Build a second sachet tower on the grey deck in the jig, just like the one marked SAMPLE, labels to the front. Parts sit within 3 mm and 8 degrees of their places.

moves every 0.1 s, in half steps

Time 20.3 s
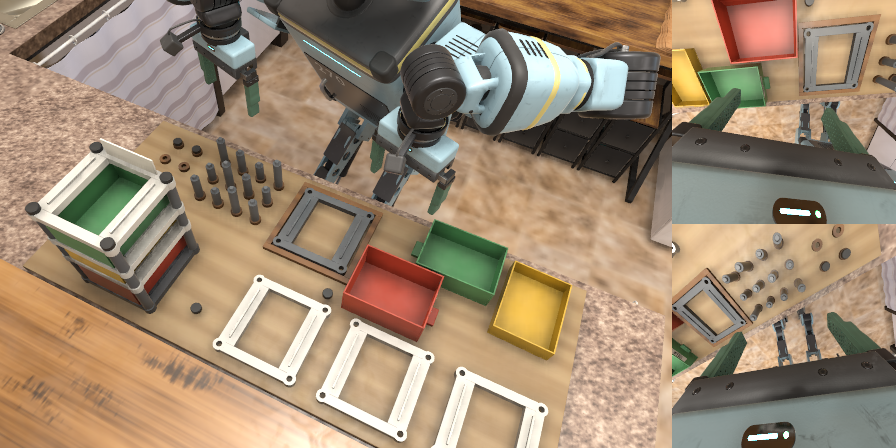C556 R457653424500600500426500567110e419613489 L532653375501600500427501568110e606611393

hold
R500494500e497506495 L500494500
R502482502e492512487 L502482502e502488498
R502466502e490506484 L502466502e504474499
R500454500498500502500e496494485 L502454500498500502500e504462501
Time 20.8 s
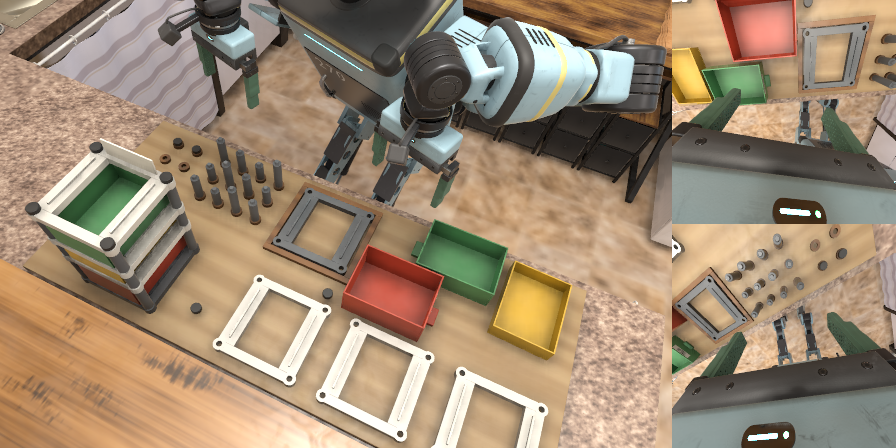C556 R457647424500600500426500567110e417614487 L533648375501600500427501568110e607608393

R502444500e502484486 L502444500e501454504
R502444502e506478491 L502444502e501450506
R500452502e507472495 L500452502e501448508
R500460500e508470499 L500460500e503450507
R500458500500500502500e510466500 L500458500e503450509
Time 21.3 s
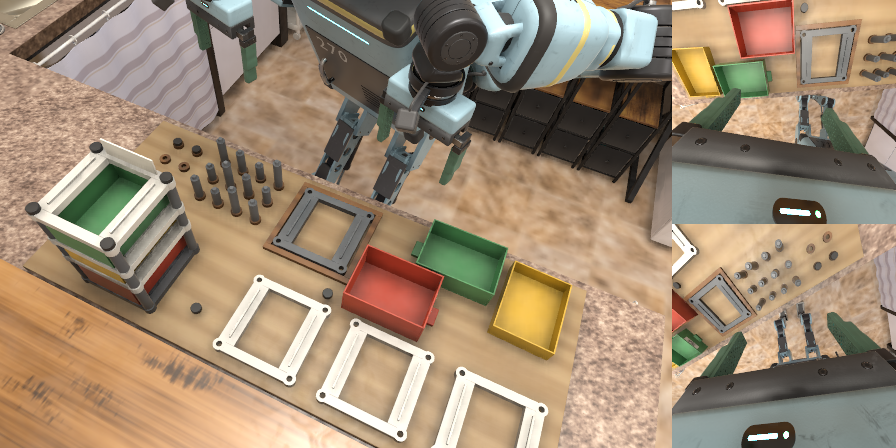C556 R457633424499600499426500567110e419608485 L533634375500600499427501568110e607595395

R502458500e512466502 L502458500498500502500e502450511
R502460500e512470504 L502460500e502450511
R500462500e513470504 L500460500500500500500e498448510
R498466500e515472507 L498464498e496448510
R496480497502500498500e515480507 L496478497502500498500e495450507
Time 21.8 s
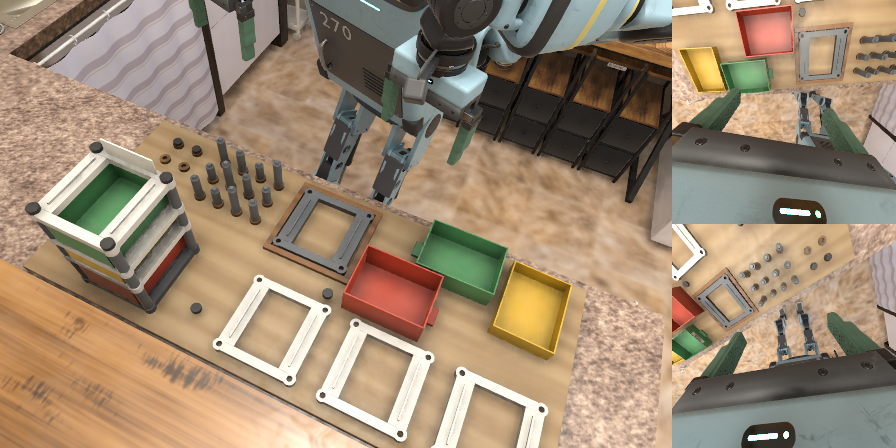C556 R457623424498600499426500567110e422599486 L533623375500600499427501568110e607581398

R495496495503500496500e510494502 L497494495502500498500e491464503
R497508495e502506498 L497506495502500498500
Re496512497
hold
hold
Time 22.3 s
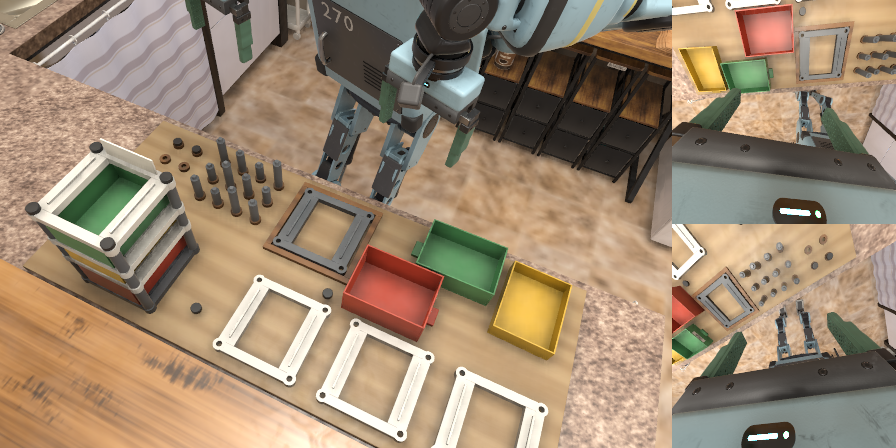C556 R457623424500600500426500567110e423599486 L532624375501600500427501568110e606577398

hold
B501500502
B503500505
B504499506
hold
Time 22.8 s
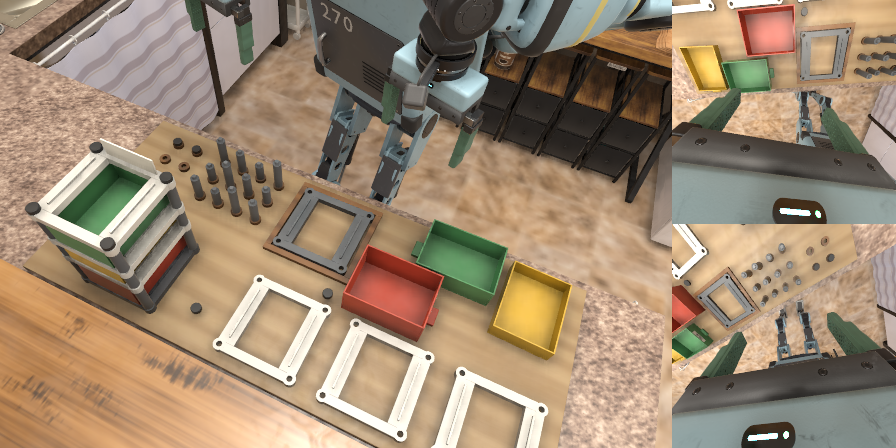C556 R457623422500600500425500566110e423599485 L533624374501600500426500567110e606577398

B501500502
L500498502 B502500502
R502498500 B503500504
B503500505
B504499507
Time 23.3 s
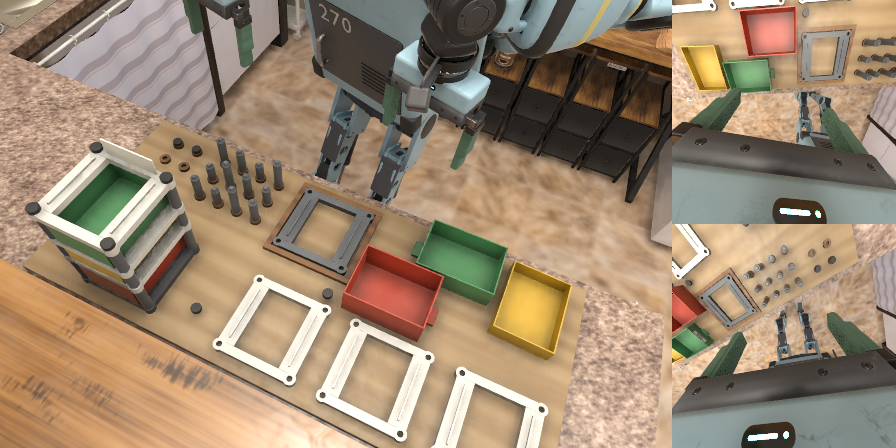C556 R457623420500600500424500565110e422599482 L534624373501600500425501566110e607577398

B505499508
B506499509
B507499511
B508499512
B508499513
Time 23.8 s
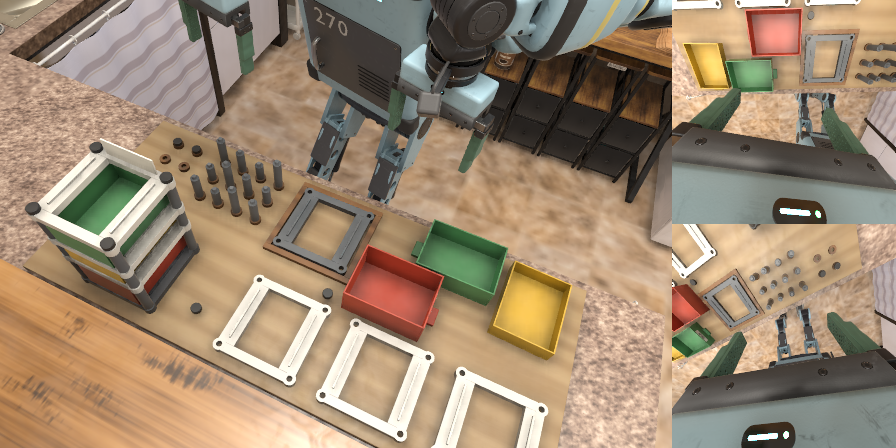C556 R458623415500600500421500562110e420599476 L536624371501600500422501563110e608577399

B509499513
B509499514
B510499515
B510499516
B510499516
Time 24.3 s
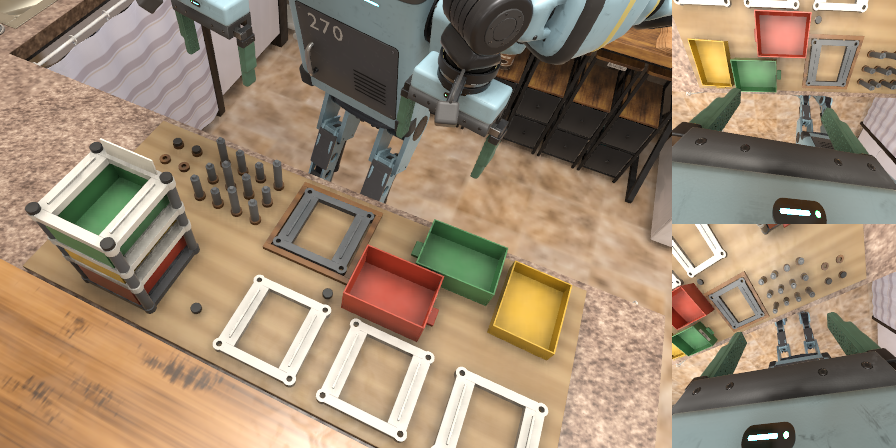C556 R459623408500600500418500557110e418599467 L539624368501600500419501559110e609577400

B510498516
B511498516
B511499517
B511499517
B511499516
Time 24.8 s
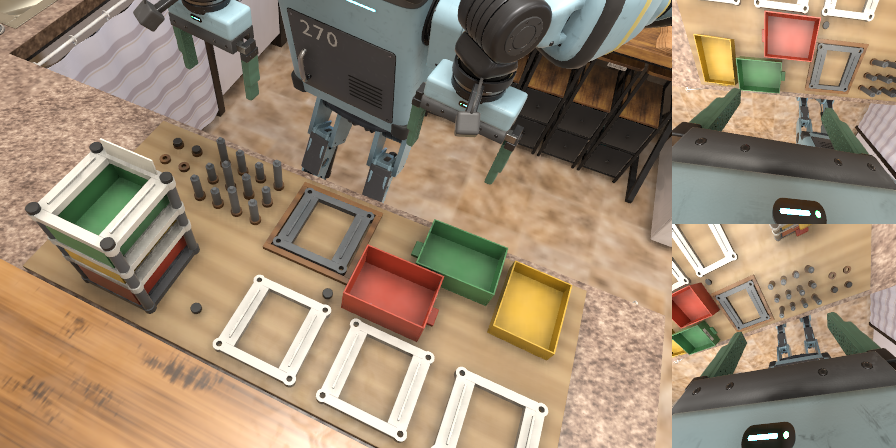C556 R460623399500600500415500552110e416599456 L543624365501600500416500554110e611577401

B510499516
B510499516
B510498515
B509498514
B509499514
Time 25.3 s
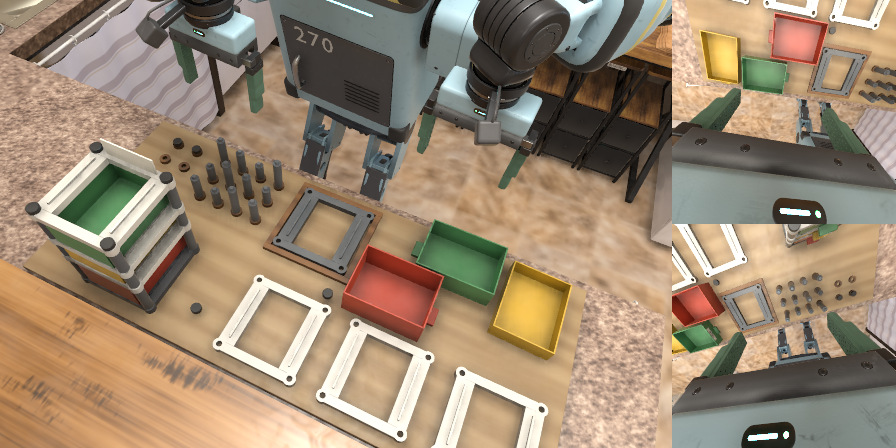C556 R462623392500600500412500547110e415599446 L547624362501600500413501549110e613577402

B508499513
B508499512
B507499510
B506499509
B505499508
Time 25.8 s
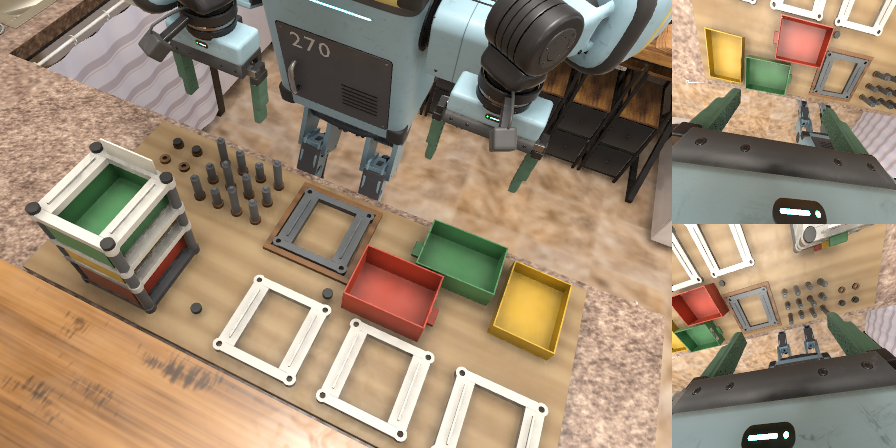C556 R464623387500600500410500544110e414599438 L550624361501600500411501545110e614577403

B504500507
B504500506
B503500504
L500500500 B502500503
hold
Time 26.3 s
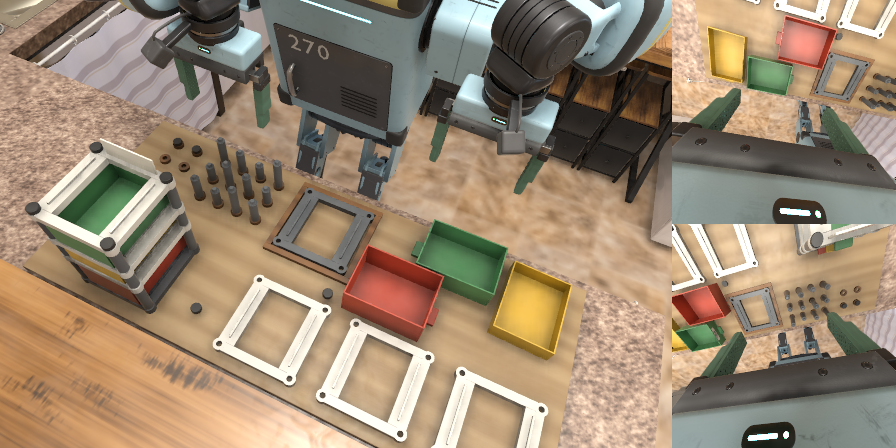C556 R465623385500600500409500542110e414599435 L551624360501600500410501544110e615577404

hold
hold
hold
hold
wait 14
L502500500
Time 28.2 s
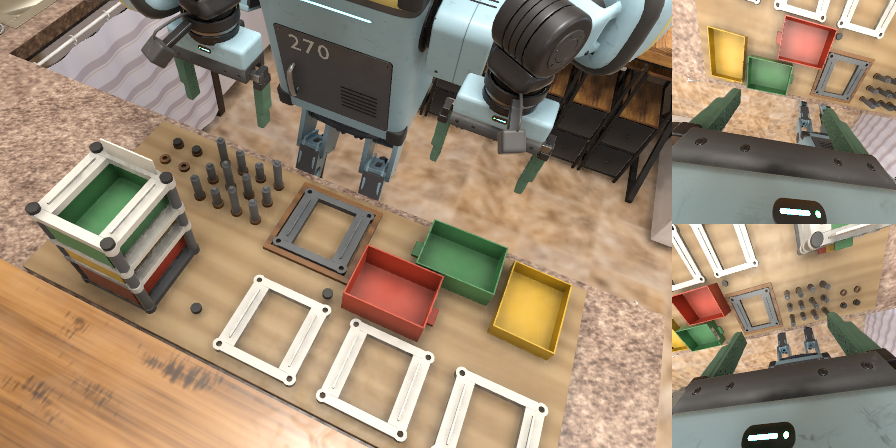C556 R465623385500600500409500542110e414599435 L551624360501600500410501544110e615577404

L506498501500498500500
L512498502500496502500
L516496503500494502500
L520496501500494502500e512500514
L522496502500492502500e513498518
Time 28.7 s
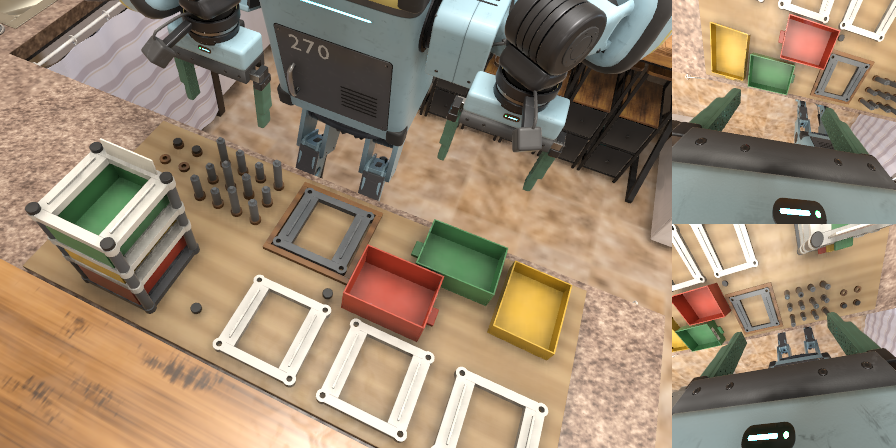C556 R465623385500600500409500542110e414599435 L554623360499600500408499540110e617578406

L526496504500492502500e519504517
L527496507500490502500e523508518
L531496507499490504500e525510520
L533498507499490504500e527514523
L535498510499488504500e529516523
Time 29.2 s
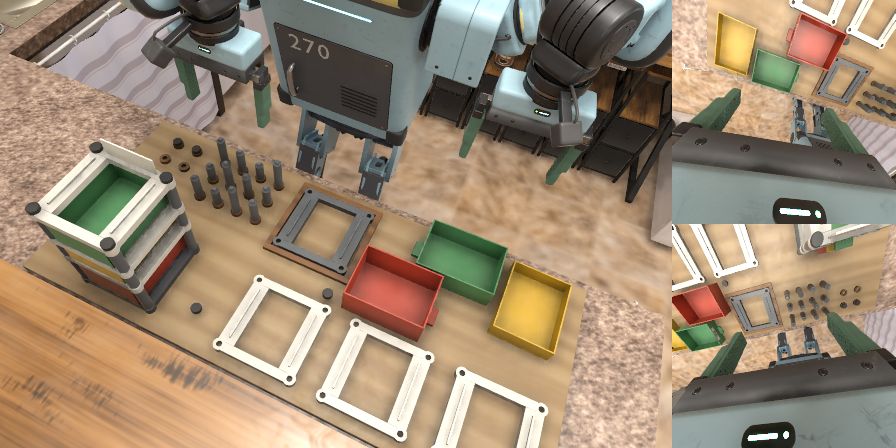C556 R465623385500600500409500542110e414599435 L562622362496600499405497532110e624580411

L535500510501488506500e529518523
L535500512501488508500e530520525
L534506514503488507500e529524523
L532506515503488509500e529528523
L530508515505488509500e529532521
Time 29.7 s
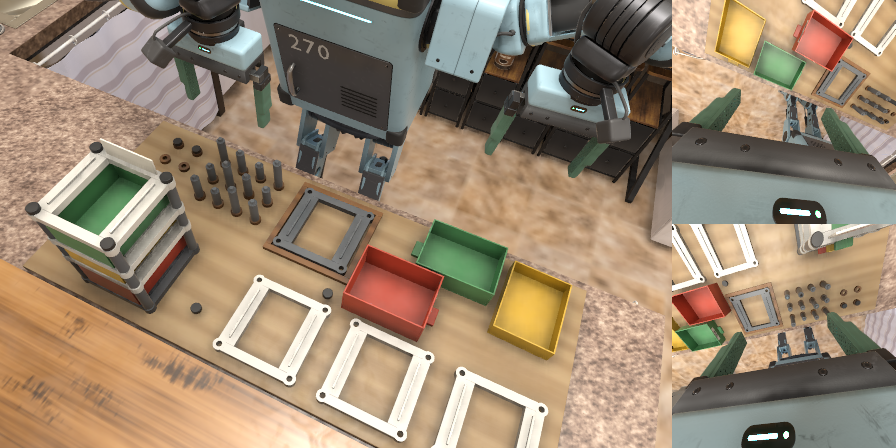C556 R465623385500600500409500542110e414599435 L572623365489599499403490520110e632586418

L528510517505488509500e529534519
L524514516504490511500e528536517
L519516517504492511500e528540515
L515518517504494511500e525544510
L512518516506494511500e521544508
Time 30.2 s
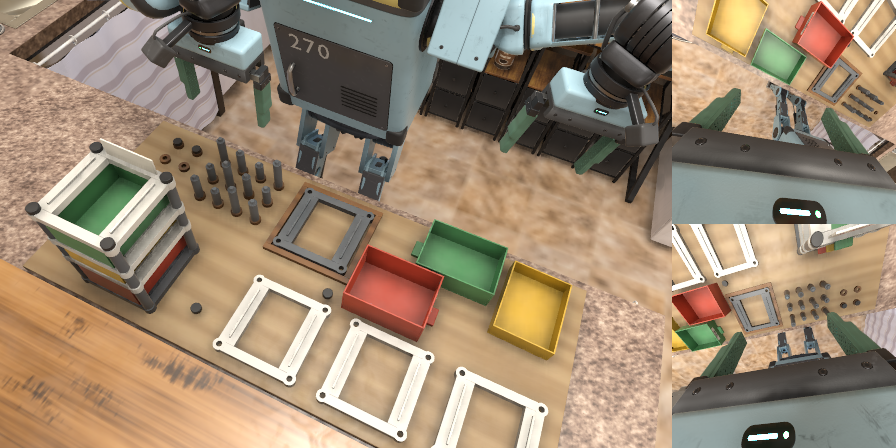C556 R465623385500600500409500542110e414599435 L578626370479598502403479511110e640597422

L505520517506496511500e518546503
L499520518507498509500e514546498
L495520517507500509500e511546494
L490520514507502509500e508548487
L484516514505504509500e505548483
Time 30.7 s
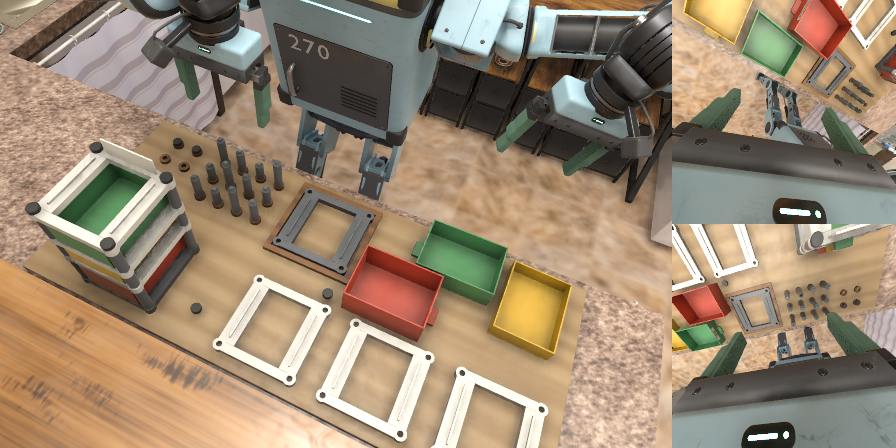C556 R465623385500600500409500542110e414599435 L577631374469595507405469507110e643610421

L479516515505506509500e501544480
L477514516505508507500e498540477
L475512516505508505500e494532475
L471512514506508503500e493534470
L469506513502510502500e489528468
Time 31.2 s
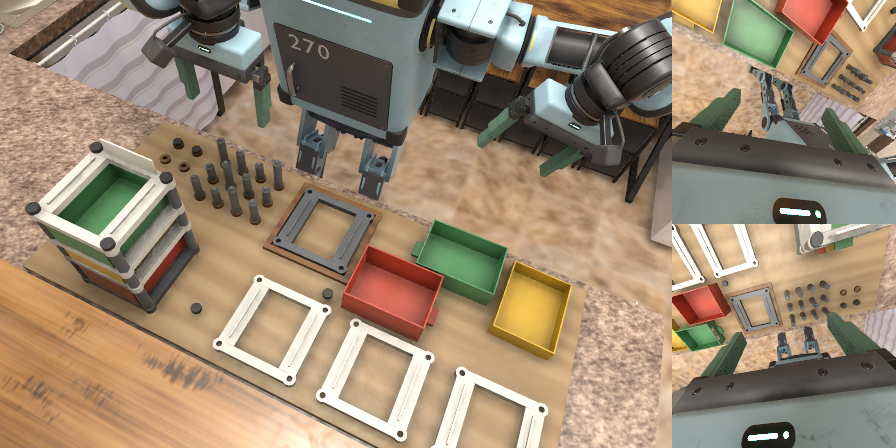C556 R465623385500600500409500542110e414599435 L571635378464592513408463512110e643620415

L467506515502512500500e485522465
L469502515500512498500
L469500515498512498500
L469498515499512496500e482508465
L471498516499512496500e480504464
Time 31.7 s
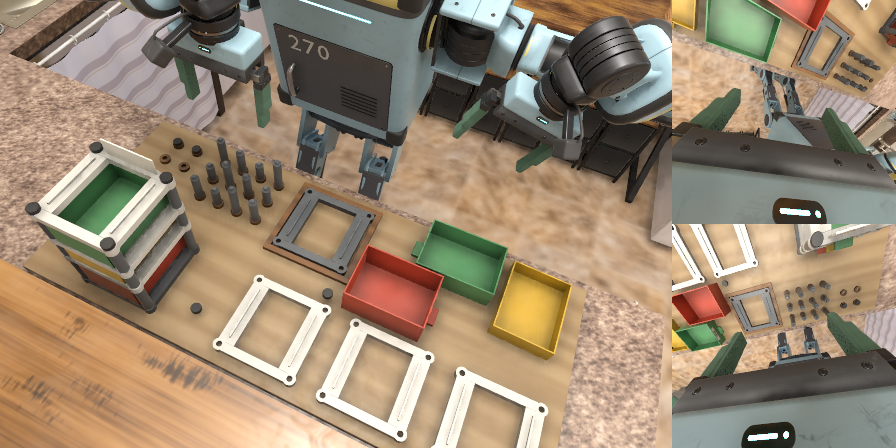C556 R465623385500600500409500542110e414599435 L563636382468593517409464522110e638625405

L473496514497512493500e481494467
L475500514495512491500e481488468
L477492515493512491500e480480472
L479490517493510491500e478478474
L483492515494508489500e483476479
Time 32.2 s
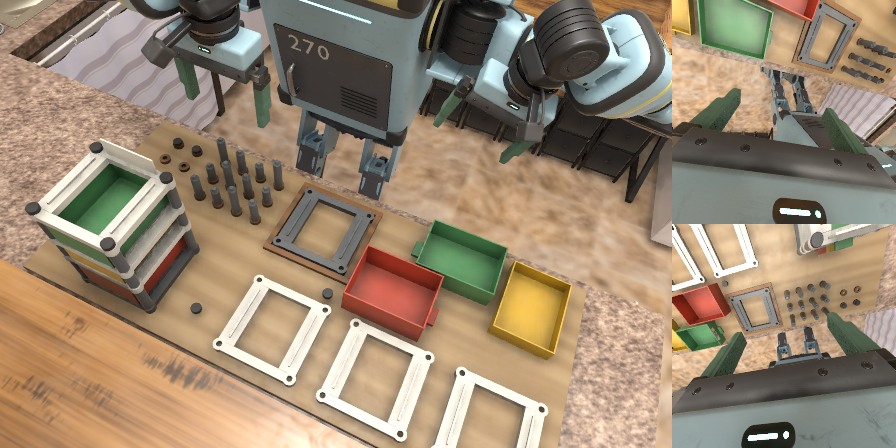C556 R465623385500600500409500542110e414599435 L556635386476596516410472533110e632621398

L486494512492508489500e483476481
L488494510491506490500e481478483
L490494509491506490500e484480485
L492494509492506489500e484474487
L494494509494504489500e489472492
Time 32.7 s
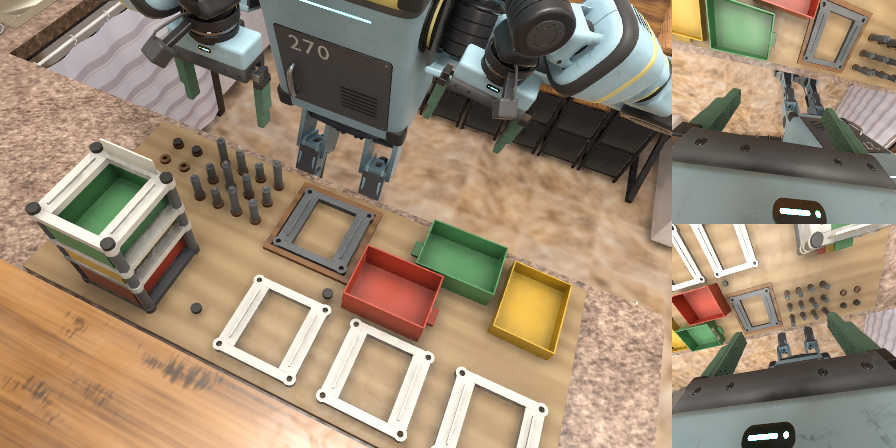C556 R465623385500600500409500542110e414599435 L554633389487599509410484540110e628615393

L497494508493502491500e489476494
L497494506493502491500e489478492
L497494506493502491500
L499494506493502493500e492480497
L501496504495500493500
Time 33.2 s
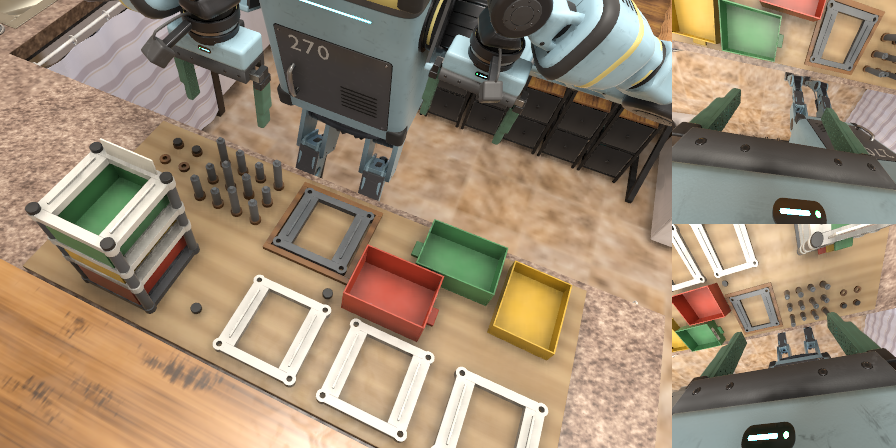C556 R465623385500600500409500542110e414599435 L553632391496600504410494543110e625609392

L501496504495500495500e496482501
Re498500502 L500500502497500495500e496486501
L500498502497500495500e498488502
Le496494499
L500496500
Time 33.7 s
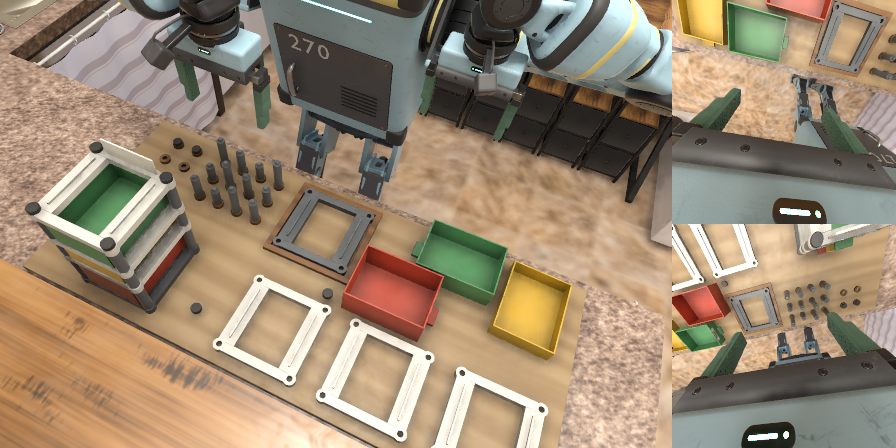C556 R464624385500600500409500542110e414599435 L553631392500600500410500543110e624606392

hold
hold
hold
R495520503498494502460e487504506
R492542509493488503460e471502517
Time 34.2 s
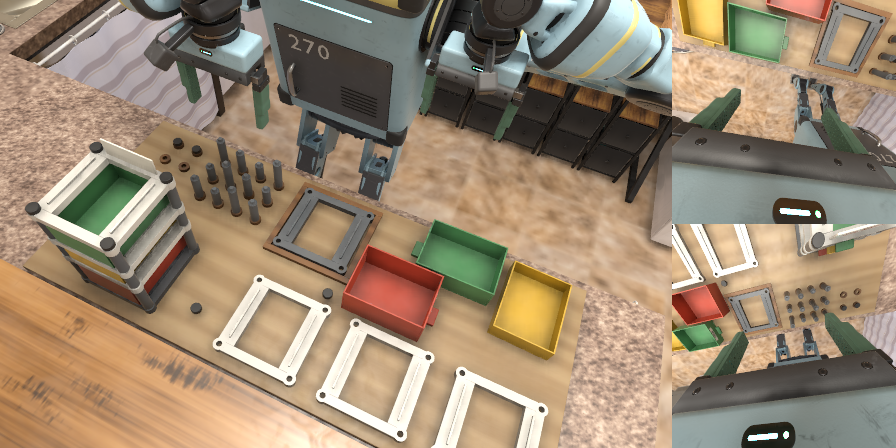C556 R464626385499600499408500539097e413599435 L553631391500600500410500543110e624605392

R488566512487478504460e455502529
R483582515481470505460e444518531
R481594517479464507460e441540529
R483594517477460504471e443550529
R485592516475458504500
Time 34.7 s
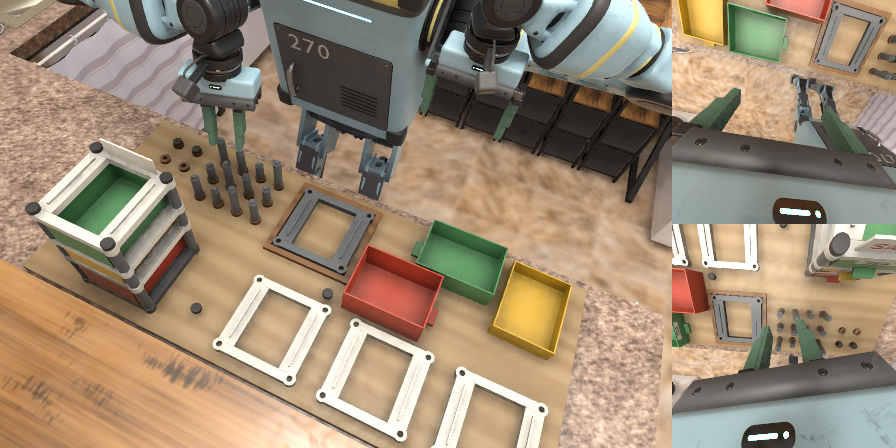C556 R460649389498598479400500509032e399606443 L553631391500600500410500543110e624605392

R487594516473458502500e442574533
R487594518474458500500e443582539
R487592518476460496500
R487584516478464496500
R489582516483470495500
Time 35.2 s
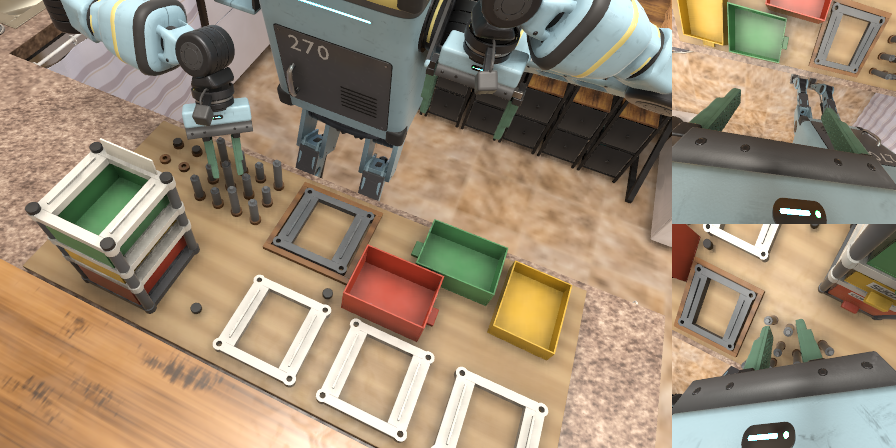C556 R457674394512591459404500472032e385626455 L553631392500600500410500543110e624606392

R494562513488478496500
R494542509492486499500
R497520504
R500506502
hold
hold
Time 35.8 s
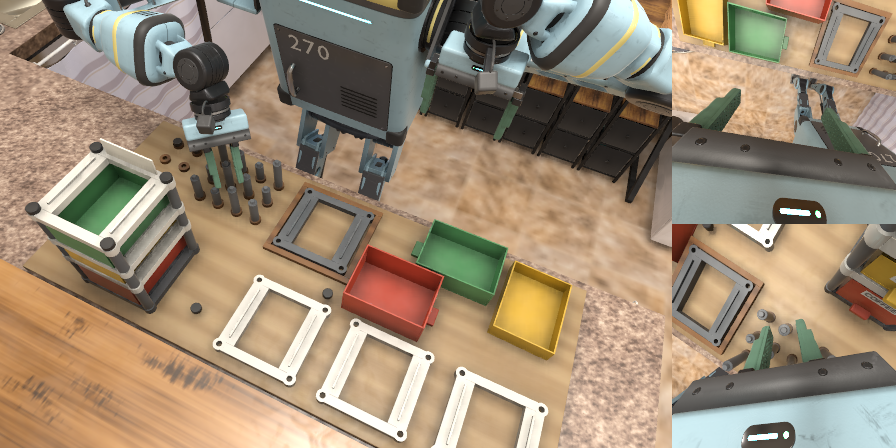C556 R456681396516588456407499464032e381633461 L553631391500600500410500543110e624606392

R502520502500500498500
R502538502
R502542502
R500536500
R500528500
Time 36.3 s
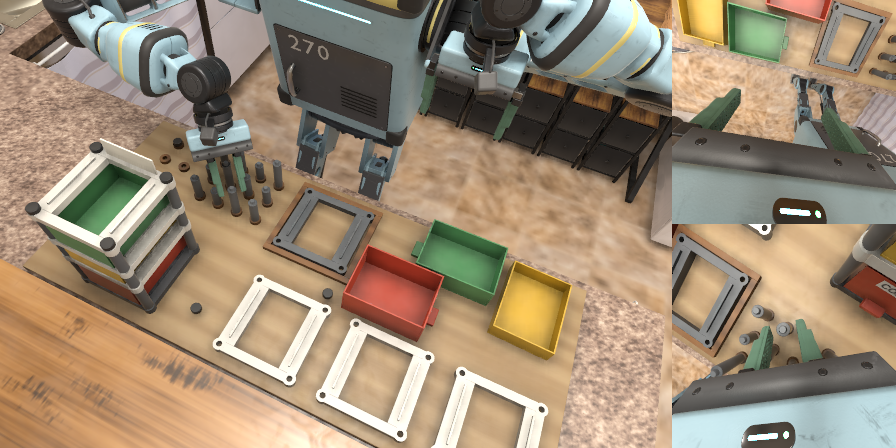C556 R456689396517588456407500464032e381638461 L553631391500600500410500543110e624606392

R500518500
R500508500
hold
hold
R500500500502500500468
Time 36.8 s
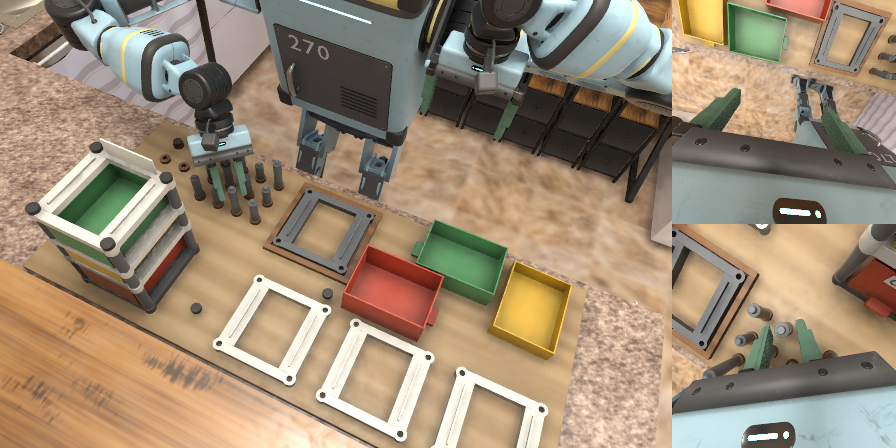C556 R456692396517588456407500464032e381639461 L553631391500600500410500543110e624606392

hold
hold
R500500500
R500496500
R500478500
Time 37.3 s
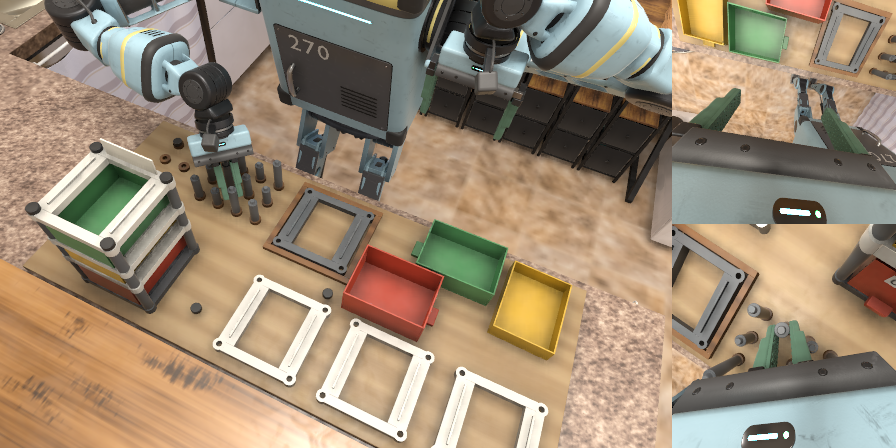C556 R456691396517589457407501464017e381639461 L553631391500600500410500543110e624606392

R502456498498498500500
R509430495500496500500
R518416491500494500500e507446483
R534422479500492500500
R552444470500490500500
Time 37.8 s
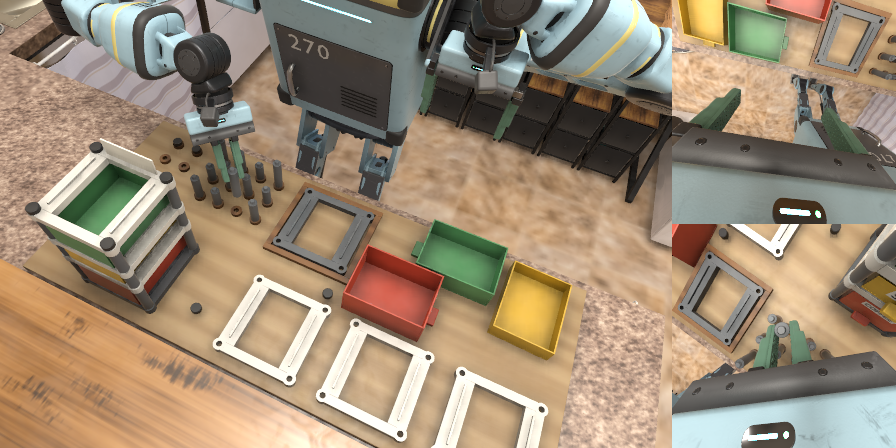C556 R460674394519588457408500460017e383628457 L553631392500600500410500543110e624605392

R568474458500490500500
R579498450500490500500 L500500500
R586512447500490500500
R588518448498490498500
R590520448498490498500
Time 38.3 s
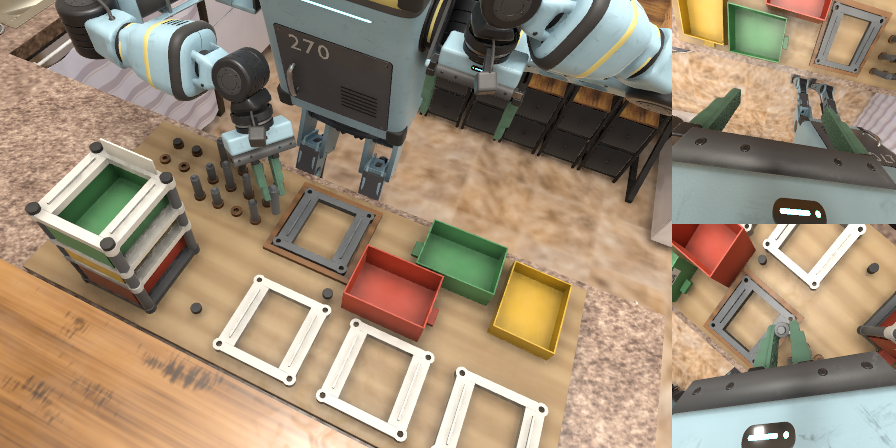C556 R481673381523588459413501452017e399628439 L553631392500600500410500543110e624605392

R588520448500490500500
R588520448500488500500
R585522449498490500500
R579528452498492500500
R570536457498492500500
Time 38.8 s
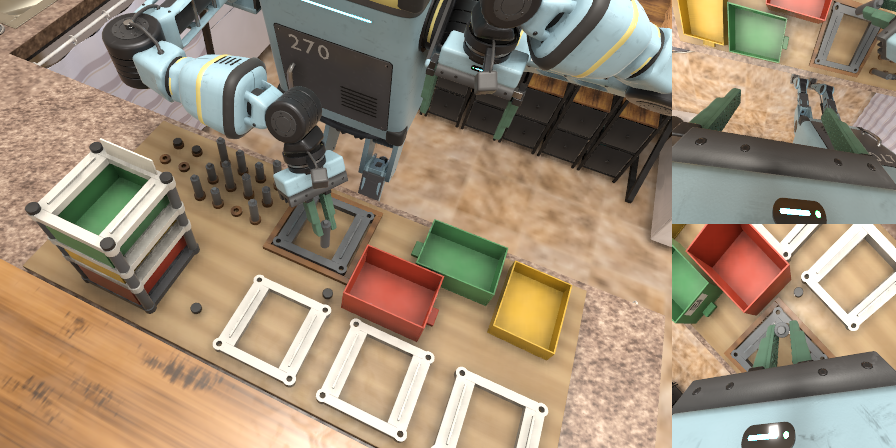C556 R505679368527589462417501444017e422631426 L553631392500600500410500543110e624605392

R547538471
R523534485498498500500
R505522495
R500508500500498500500
hold
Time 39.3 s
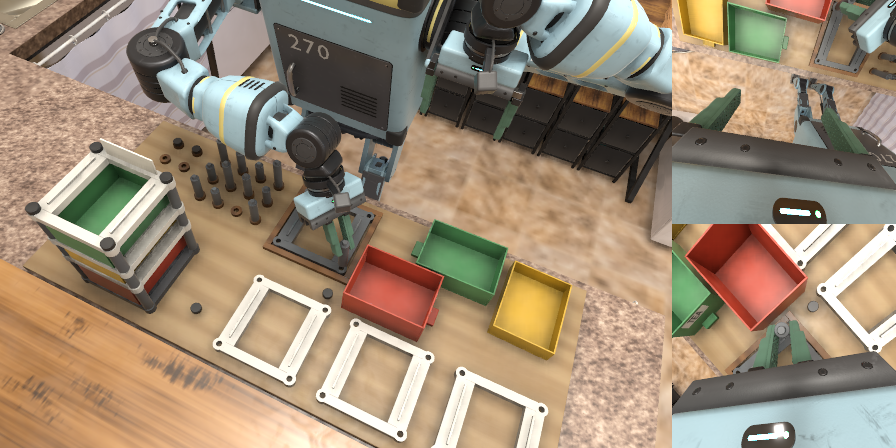C556 R512686364528588462419500441017e429635423 L553631392500600500410500543110e624605392

R500500500
hold
R498508500
R496514499
R498514498
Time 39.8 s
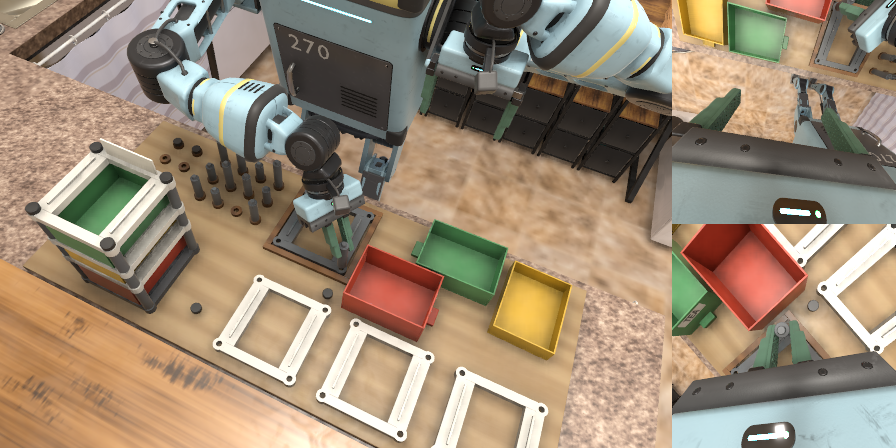C556 R511687364528588462419500441017e429636423 L553631392500600500410500543110e624605392

R498510498
R500510500
R500510502
R500510500
R500510500
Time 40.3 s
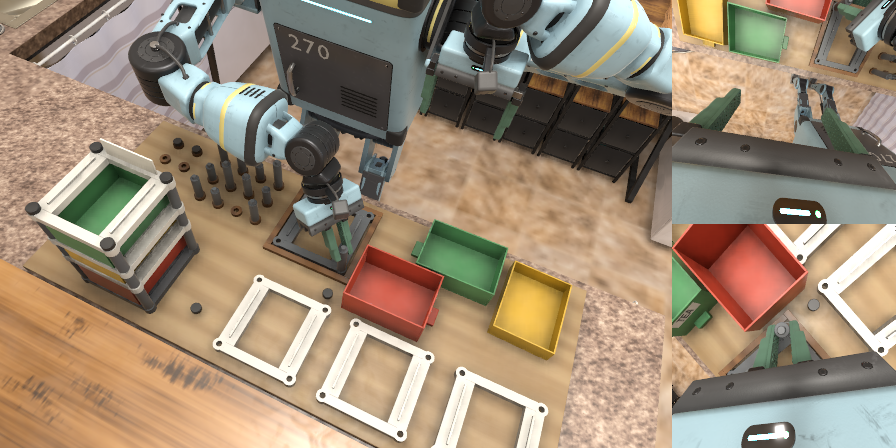C556 R511690364528588462419500441017e429638424 L553631392500600500410500543110e624605392

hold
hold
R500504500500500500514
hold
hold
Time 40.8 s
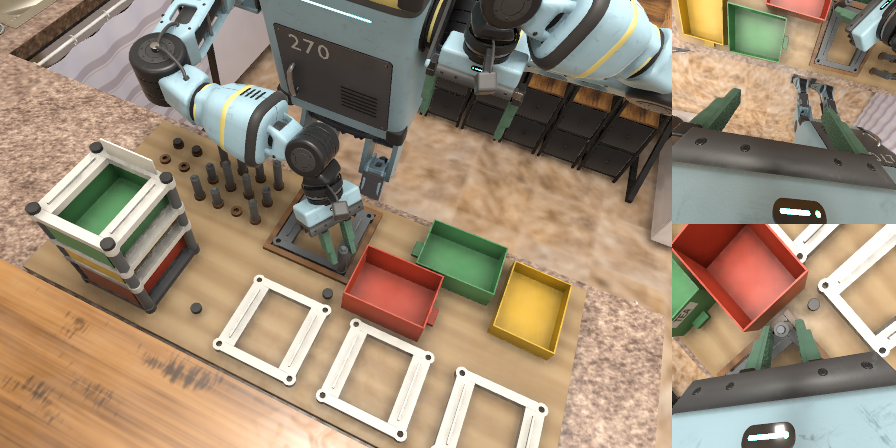C556 R511691364528588462419500441031e429638424 L553631392500600500410500543110e624605392

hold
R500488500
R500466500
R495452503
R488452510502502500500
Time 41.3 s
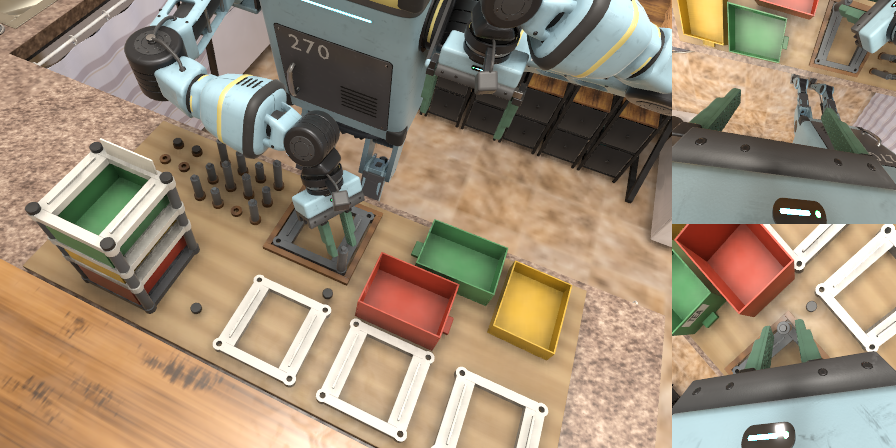C556 R511683364528588462419500441031e428635423 L553631392500600500410500543110e624605392

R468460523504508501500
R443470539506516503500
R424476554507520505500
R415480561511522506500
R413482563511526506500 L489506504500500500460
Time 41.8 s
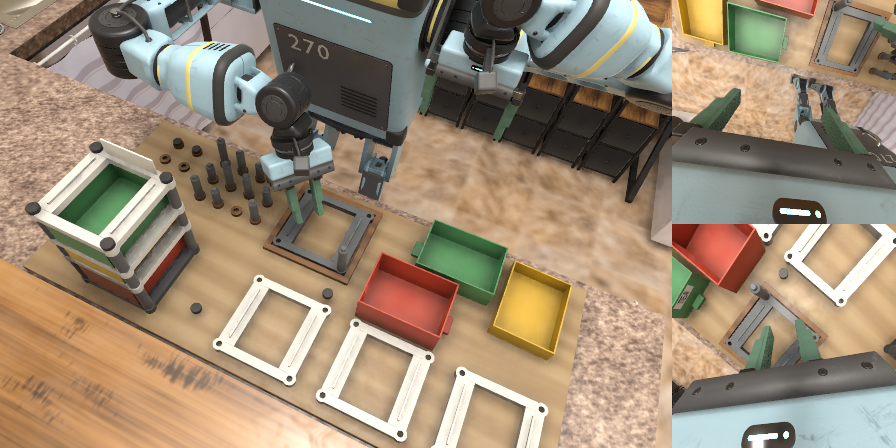C556 R493676377519591464411500455031e414628429 L553631392500600500410500543110e624605392

R413486563513528504500 L470520509500500498460
R412488565513528504500 L447536516503500496460
R410488564515530505500 L424550520505500497460
R410486564515532505500 L411558524507500497460e421474452
R412486565515532505500 L408560527509500497471e412472455
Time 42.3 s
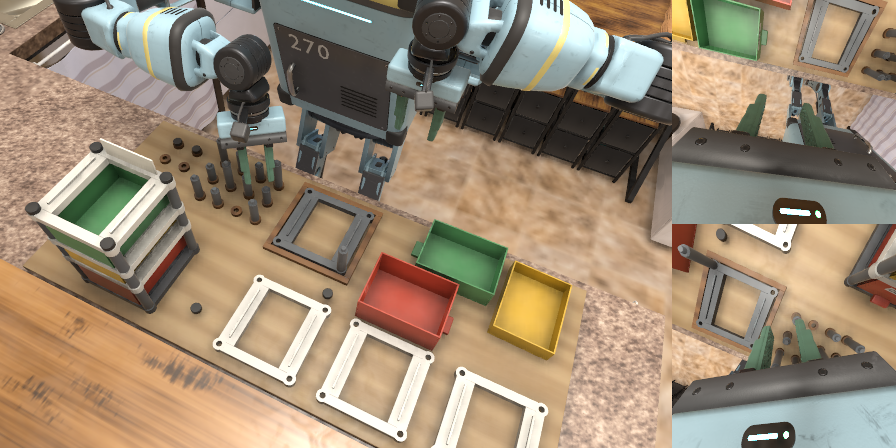C556 R469672394506596472402501481031e397624441 L535643397503600504410501543040e610601383

R414486567516532503500 L408560527509500497500
R414488569516532501500 L408562527509500497500
R412486567516532501500 L407562525509498497500
R414486565516530501500 L407560525509498497500e390506468
R414486565516530499500 L408560527509500497500e390508476
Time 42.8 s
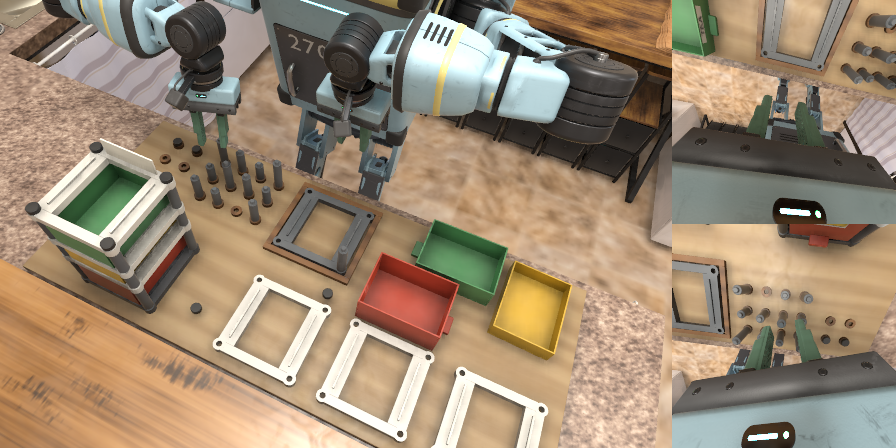C556 R446668411499599485401501510031e382621459 L510659404507599513409501542032e582599372

R414486567514530498500 L408560527509500497500e389518482
R416488567514528498500 L408560527509498497500e390528488
R416488567513526496500 L408560527509498497500e393532495
R419490564513524496500 L409560526508500499500e398536502
R421492562511522498500 L411556524506500499500e403538508
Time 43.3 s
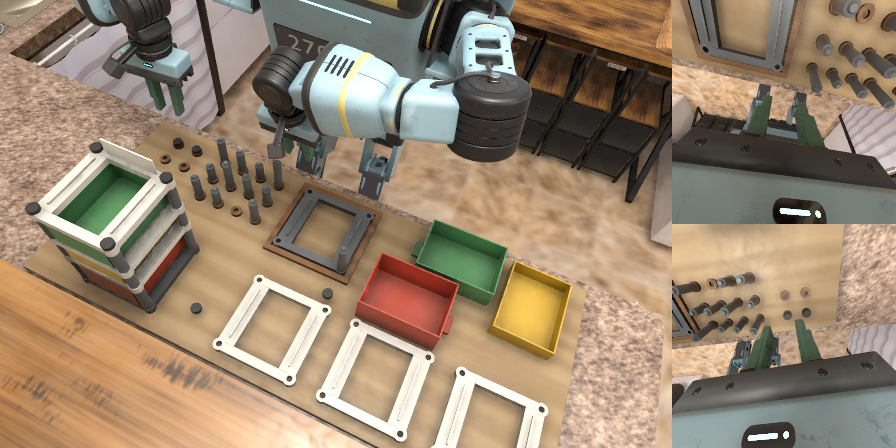C556 R423665429500600497406501535031e372621484 L486675412510597521409500542032e552606369

R435498550509518497500 L426548520504498499500e421534511
R453506537506512499500 L445538513e443526511
R474506520504506501500 L466522507502500500500
R491502507 L486508502
hold
